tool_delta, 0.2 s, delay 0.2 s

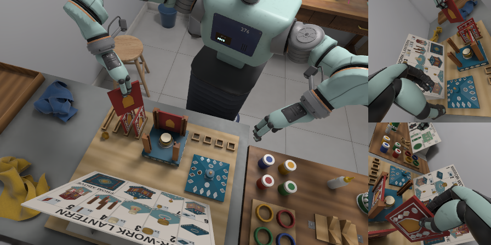R -135 457 362, 2 100 -3, 54 -3 -84, 3, tips 12 31 105, 18 47 106, 3 47 105. L 243 439 232, 0 100 0, 94 0 34, 39, tips 12 -14 105, 18 -65 106, 3 -65 106. Base. Camera 1543, 6 87 50, 100 -7 0

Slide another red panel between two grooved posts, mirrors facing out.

R528546502500502442497t500504499i500497500m501499499 L500500500500500500501t500500500 B500500500
